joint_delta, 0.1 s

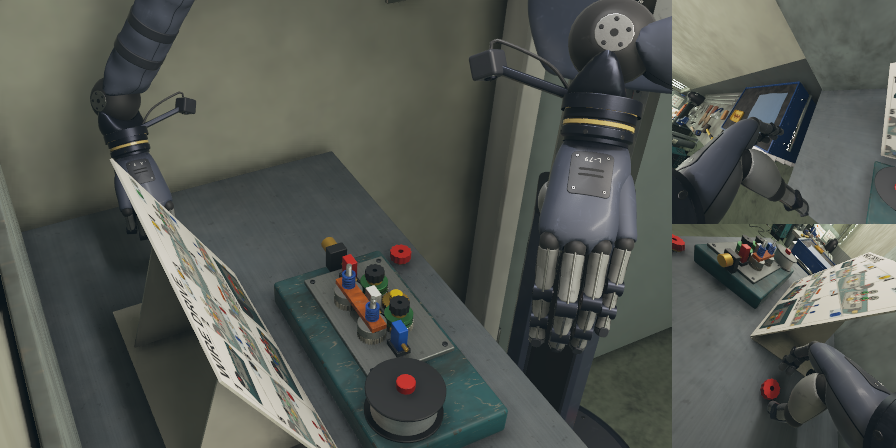R joints -10 85 -67 56 18 55 36, 192 -640 933, 0 0 -100, 75 66 0, 49, tips 15 15 124, 23 78 125, 6 78 125, -10 40 66, -21 39 59. L joints 94 7 -94 101 -124 89 -85, 503 -78 1239, 0 0 -100, -100 0 0, 96, tips 15 12 123, 21 -106 124, 4 -106 125, -13 -107 122, -28 -104 102. Torso joints 932. Camera 1074 -126 1739, -76 -20 -62, -26 97 0

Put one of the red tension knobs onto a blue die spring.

R504487501484495502505498t500502500i500499500m500499500r500500500l500500500
